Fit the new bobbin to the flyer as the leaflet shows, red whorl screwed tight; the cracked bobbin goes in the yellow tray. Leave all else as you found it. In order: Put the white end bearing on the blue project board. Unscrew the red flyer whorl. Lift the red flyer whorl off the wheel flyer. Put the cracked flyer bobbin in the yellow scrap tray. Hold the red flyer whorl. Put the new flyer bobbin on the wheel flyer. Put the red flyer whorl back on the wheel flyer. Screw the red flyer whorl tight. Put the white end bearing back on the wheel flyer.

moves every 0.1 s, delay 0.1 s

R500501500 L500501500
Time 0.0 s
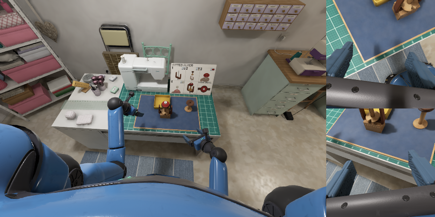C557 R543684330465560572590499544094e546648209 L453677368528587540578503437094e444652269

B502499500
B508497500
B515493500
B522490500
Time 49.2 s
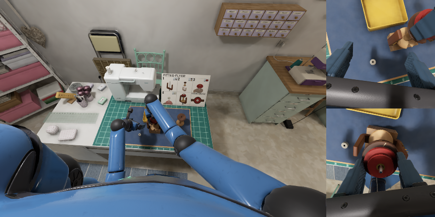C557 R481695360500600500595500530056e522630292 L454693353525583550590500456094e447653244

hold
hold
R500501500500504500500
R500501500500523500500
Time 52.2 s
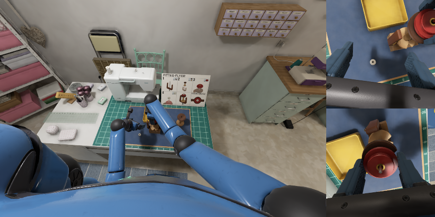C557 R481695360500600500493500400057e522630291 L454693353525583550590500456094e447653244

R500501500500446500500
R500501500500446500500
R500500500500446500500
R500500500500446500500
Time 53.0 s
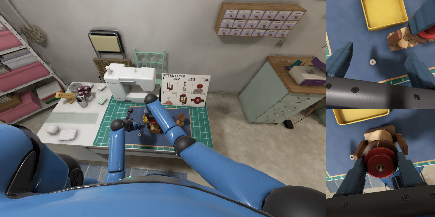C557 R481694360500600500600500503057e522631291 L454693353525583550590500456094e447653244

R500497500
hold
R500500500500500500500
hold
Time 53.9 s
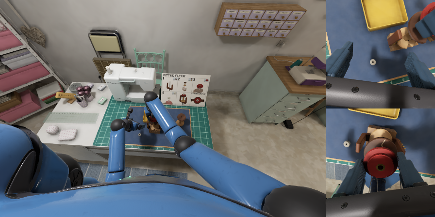C557 R481689360500600501595500530057e522631291 L454693353525583550590500456094e447653244

R515484495501501500500 L510498503500501500500
R529488489504504500500 L521493506500503500500
R536493487508507500500 L532489509501504500500
R539496488512510500500 L539487512501505500500
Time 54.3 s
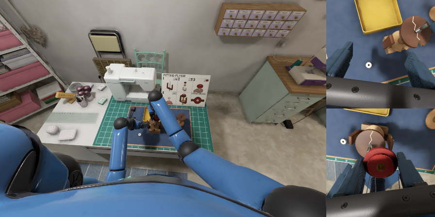C557 R489682357499600505597499526057e527636286 L460691355526583550588500453094e447653246

R542498486514512501500 L542486512501505500500
R546499485514512501500 L540486512500505499500
R549499484513511500500 L531489509500504499500
R550499483512511500500 L522493506500503500500
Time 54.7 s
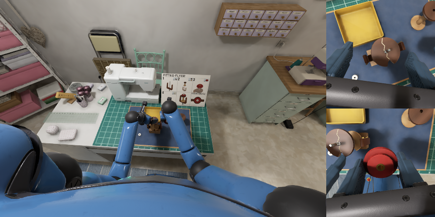C557 R508680351500597526600497509057e539647269 L478684360530582548585500447094e446653254

R550499482512510500500 L511498503500502500500
R551499482512510500500 L503500501
R550499483512510500500
R548498483512510500500
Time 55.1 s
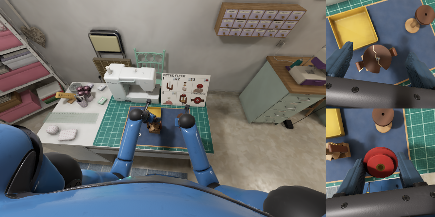C557 R531679343505590543600498493057e550653248 L482683361531582548584500445094e447653257

R539499486510508500500
R528500491507506500500
R514501496
R504501499501501499500
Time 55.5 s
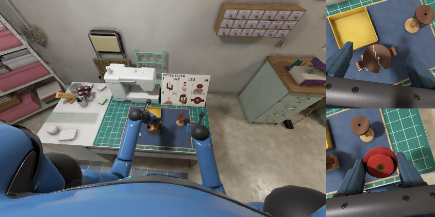C557 R546678338510584553598501482057e554653232 L482683362531582548584500445094e447653258

hold
hold
hold
hold
L500512500500500500487
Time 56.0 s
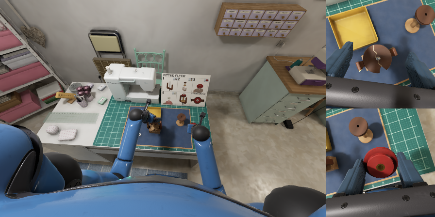C557 R547678337510584554598500481057e555653231 L482683361531582548584500445094e447653257

L500523500
L500527500
L500526500
L500523500
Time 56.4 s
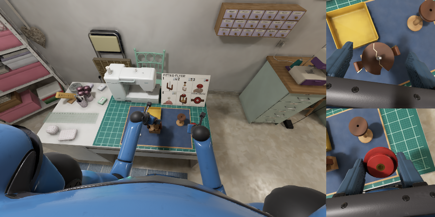C557 R546678337510584554598500481057e555653231 L482691361531582547584500445094e447653256

L500518500
L500510500
hold
hold
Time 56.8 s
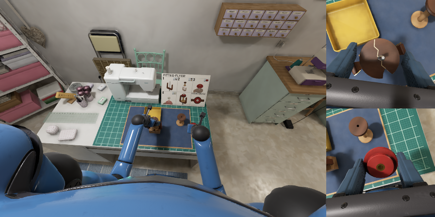C557 R546678338510584554598500481057e555653231 L482698362531582548584500445081e446653256

L500501499500500500460
L500501500500500500460
L500501500500500500460
L500501500500500500490
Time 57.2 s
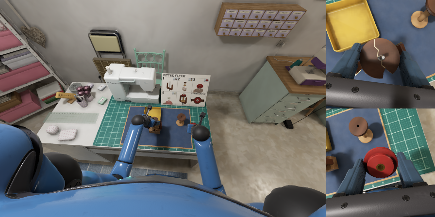C557 R546678338510584554598500481057e555653231 L482698361531582548584500445069e446653255

L500501500500500500490
L500501500500500500490
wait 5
L500487500
L500472500
L500461500
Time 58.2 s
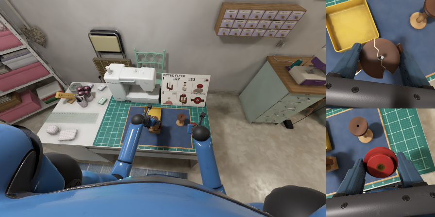C557 R546678337510584553598500481057e555653231 L482694361531582548584500445069e446653255

L500456500
L500453500
L500454500
L500454501
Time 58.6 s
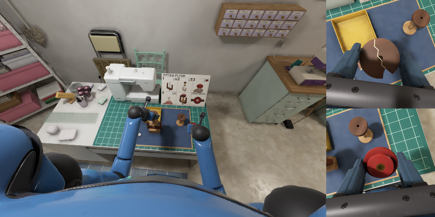C557 R546678338510584554598500481057e555653231 L482674361531582548584500445069e447653259

L500456503
L497469516500497500500
L493487531500494500500
L491510539500494500500
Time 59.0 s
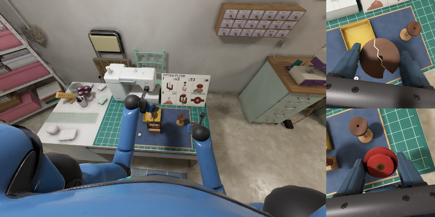C557 R546678338510584554598500481057e555653231 L481658366530582549585500448069e449652269

L491528540500495500500
L492538538501495500500
L492541535501495500500
L492543531501495500500
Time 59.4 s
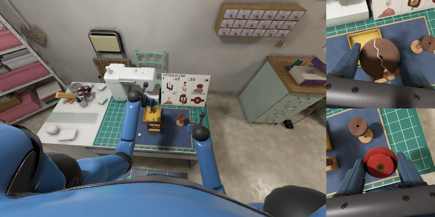C557 R546678337510584553598500481057e555653231 L477670383526582550589500455069e450650278

L493546526501495500500
L495550521501496500500
L496551515500496500500
L497542509500496500500
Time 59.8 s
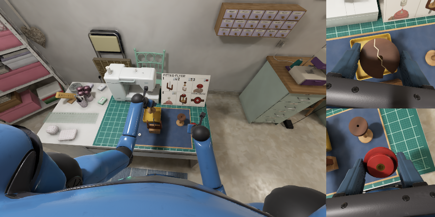C557 R546678337510584554598500481057e555653231 L475691394523582552592499461069e450648284

L499532503
L500518500501499501500
hold
hold
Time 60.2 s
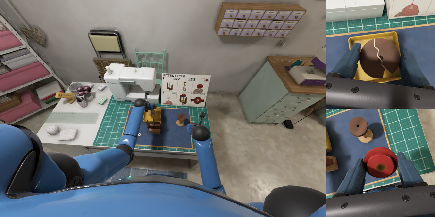C557 R547678337510584553598500481057e555653231 L474702396520582553593500464069e451647286

hold
L500509500
L500518500
L500522500
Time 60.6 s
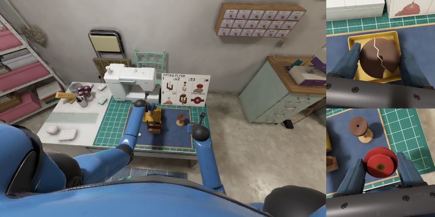C557 R546678338510584554598500481057e555653231 L474704396520582553593500464069e451647286

L500522500
L500519499
L500515499500500500517
L500508499
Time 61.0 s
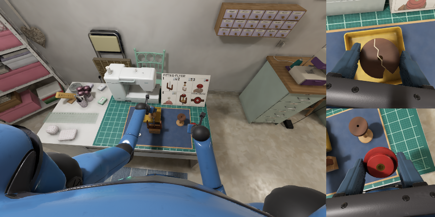C557 R546678337510584553598500481057e555653231 L474713396520582553593500464069e451646288

L500503500
hold
hold
hold
L500489500
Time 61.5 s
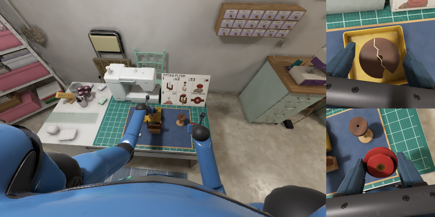C557 R546678337510584554598500481057e555653231 L474714396520582553593500464086e451646288

L503477499500500500508
L517473495500504499500
L533475491500509499500
L545483488500513500500
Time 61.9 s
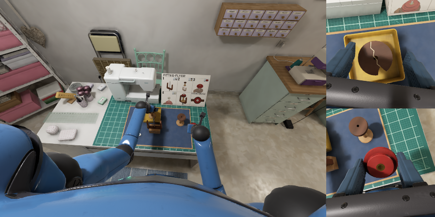C557 R547678337510584553598500481057e555653231 L478706395522582553592500461086e452647286

L552493485500515500500
L555500485500515500500
L555503485500514500500
L554504485500512500500
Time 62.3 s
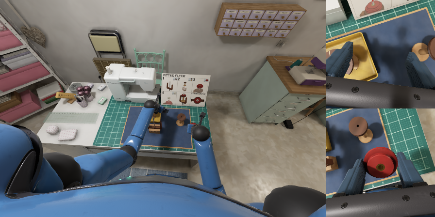C557 R546678338510584554598500481057e555653231 L499701389532582547582500443094e456647285

L553505484500511499500
L553505484500511499500
L552505485500511500500
L542504488500509500500
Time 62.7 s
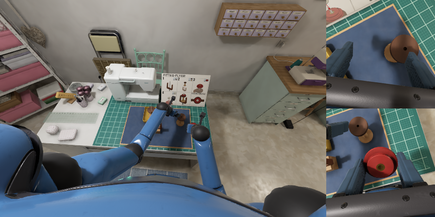C557 R546678338510584554598500481057e555653231 L524702382541582541571500429094e464645288

L530503491499507499500
L515502496
L504502499500501500500
hold
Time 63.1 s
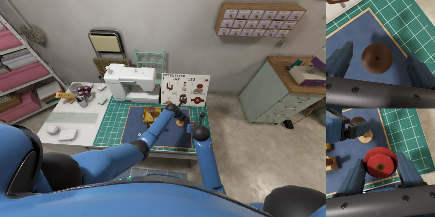C557 R546678337510584554598500481057e554653231 L537704378545582536563500422094e469642290

hold
hold
hold
hold
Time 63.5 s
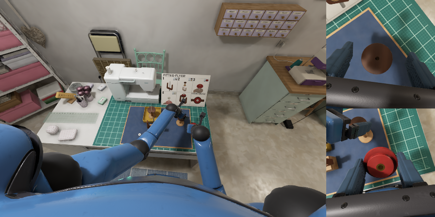C557 R546678338510584554598500481057e555653231 L537704378545582536563500422094e469642291

L500501501
hold
hold
hold
L499509500500500500487
